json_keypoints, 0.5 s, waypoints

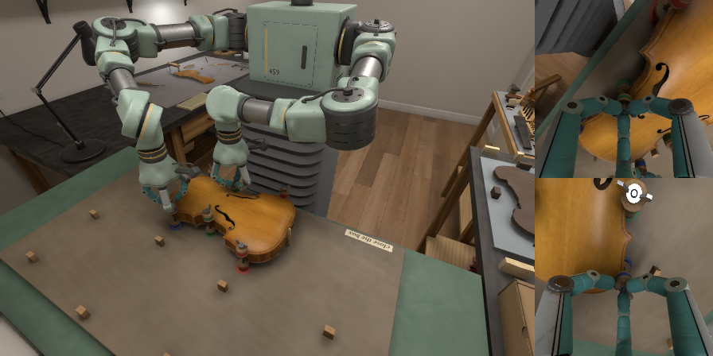R 536 -124 916, 0 1 -100, 98 -20 0, 16, tips 0 -23 133, 11 6 133, -11 7 133. L 388 -22 914, 0 0 -100, 29 96 0, 11, tips 0 15 131, 11 -5 132, -10 -6 132. Base. Camera 850 332 1392, -69 -37 -62, -47 88 0
{"right": {"points": [536.2, -125.0, 1035.8, 518.5, -120.7, 915.8, 554.0, -127.8, 915.7], "thumb": [0.0, -22.5, 132.6], "index": [11.0, 6.2, 133.1], "middle": [-11.4, 6.6, 132.7]}, "left": {"points": [388.5, -22.2, 1034.3, 392.6, -7.8, 914.2, 383.7, -37.2, 914.3], "thumb": [0.0, 15.3, 131.2], "index": [11.4, -5.4, 131.7], "middle": [-10.4, -6.3, 131.9]}, "base": [0.0, 0.0, 0.000]}

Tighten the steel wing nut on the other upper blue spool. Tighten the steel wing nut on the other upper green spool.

{"right": {"points": [535.2, -124.3, 1035.4, 534.8, -114.2, 915.4, 536.9, -134.1, 915.3], "thumb": [0.0, -6.5, 122.4], "index": [-7.6, -4.1, 115.2], "middle": [6.7, -3.7, 115.7]}, "left": {"points": [389.3, -23.0, 1035.5, 399.1, -23.0, 915.5, 379.1, -23.1, 915.6], "thumb": [0.0, 2.5, 122.2], "index": [-6.7, 4.0, 115.5], "middle": [7.6, 4.8, 115.7]}}
